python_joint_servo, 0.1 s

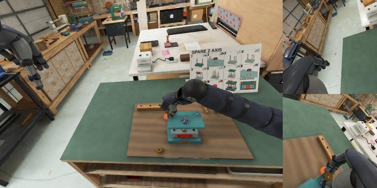R joints 21 26 -35 110 11 -82 39, 525 -148 168, 0 0 -100, 100 2 0, 17, tips 22 32 124, 24 62 125, 6 66 126, -10 43 56, -22 41 51. L joints 85 45 -56 102 62 -97 46, 584 223 497, 0 0 -100, -100 0 0, 96, tips 15 12 123, 21 -106 124, 4 -106 125, -13 -107 122, -28 -104 102. Torso joints 906. Base. Camera 188 97 646, 72 -26 -64, -44 -89 -13
right.servo_j([0.369, 0.447, -0.608, 1.919, 0.198, -1.426, 0.675])
right.gripper.move(0.017)
right.move_thumb(0.022, 0.032, 0.124)
right.move_index(0.024, 0.062, 0.125)
right.move_middle(0.006, 0.066, 0.126)
right.move_ring(-0.010, 0.043, 0.056)
right.move_little(-0.022, 0.041, 0.051)
left.servo_j([1.478, 0.790, -0.978, 1.780, 1.089, -1.685, 0.809])
left.gripper.move(0.096)
left.move_thumb(0.015, 0.012, 0.123)
left.move_index(0.021, -0.106, 0.124)
left.move_middle(0.004, -0.106, 0.125)
left.move_ring(-0.013, -0.107, 0.122)
left.move_little(-0.028, -0.104, 0.102)
torso.move(0.906)
base.move(0.000, 0.000, 0.000)

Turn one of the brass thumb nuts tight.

right.servo_j([0.370, 0.450, -0.607, 1.919, 0.201, -1.427, 0.671])
right.gripper.move(0.025)
right.move_thumb(0.020, 0.026, 0.124)
right.move_index(0.023, 0.067, 0.125)
right.move_middle(0.006, 0.070, 0.126)
right.move_ring(-0.010, 0.042, 0.057)
right.move_little(-0.021, 0.041, 0.051)
